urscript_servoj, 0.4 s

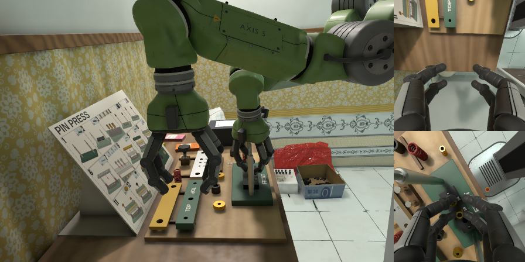R joints -39 -15 44 63 127 127 24, 361 -11 66, -5 -21 -98, -86 50 -6, 11, tips 18 -14 147, 18 13 146, -18 14 147, -18 -14 147. L joints 17 -7 53 66 57 -144 40, 485 322 196, 0 0 -100, -100 0 0, 50, tips 18 33 147, 18 -33 146, -18 -33 146, -18 33 146. Torso joints 824. Base. Camera 393 753 420, 14 -94 -31, -99 -12 -9
servoj([-0.6816, -0.2569, 0.7631, 1.0995, 2.2231, 2.2177, 0.4118]) # right
rq_move(233) # right
set_thumb([0.018, -0.014, 0.147]) # right
set_index([0.018, 0.013, 0.146]) # right
set_middle([-0.018, 0.014, 0.147]) # right
set_ring([-0.018, -0.014, 0.147]) # right
servoj([0.2966, -0.1273, 0.9229, 1.1444, 0.9987, -2.5202, 0.7035]) # left
rq_move(155) # left
set_thumb([0.018, 0.033, 0.147]) # left
set_index([0.018, -0.033, 0.146]) # left
set_middle([-0.018, -0.033, 0.146]) # left
set_ring([-0.018, 0.033, 0.146]) # left
set_torso([0.824])
set_base([0.000, 0.000, 0.0000])

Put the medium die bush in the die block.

servoj([-0.6600, -0.2432, 0.7595, 1.0830, 2.2407, 2.2240, 0.3860]) # right
rq_move(232) # right
set_index([0.018, 0.014, 0.147]) # right
set_middle([-0.018, 0.009, 0.145]) # right
set_ring([-0.018, -0.009, 0.145]) # right
servoj([0.2968, -0.1283, 0.9238, 1.1449, 0.9991, -2.5209, 0.7039]) # left
rq_move(154) # left
set_thumb([0.018, 0.032, 0.147]) # left
set_base([0.000, 0.000, 0.0001])
